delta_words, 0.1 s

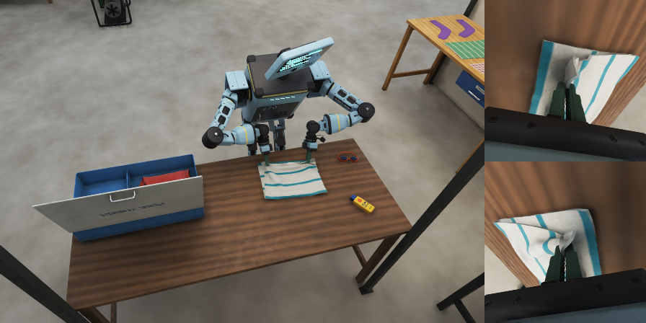R 186 1447 1252, 21 84 -50, -6 52 85, 4. L 432 1448 1280, -7 84 -53, 14 -52 -84, 4. Base. Camera 1488, 2 75 66, 100 -3 0

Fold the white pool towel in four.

R left 1 down 4 away 3 tipaway 0 close 4 L right 1 down 3 away 3 tipaway 0 close 2 B500500500
